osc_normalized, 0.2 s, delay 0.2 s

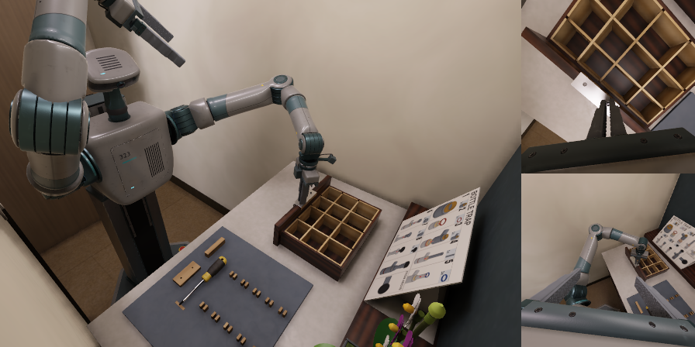R 276 90 677, 18 67 -72, 84 -48 -24, 128. L 604 343 124, 0 0 -100, 72 -69 0, 8. Base. Camera 914 -410 849, -45 66 -60, 81 58 3

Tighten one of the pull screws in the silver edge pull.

[0.000, 0.000, 0.000, 0.000, 0.000, 0.000, -1.00, 0.000, 0.000, 0.000, -0.001, 0.001, -0.620, 1.00, 0.000, 0.000, 0.000]
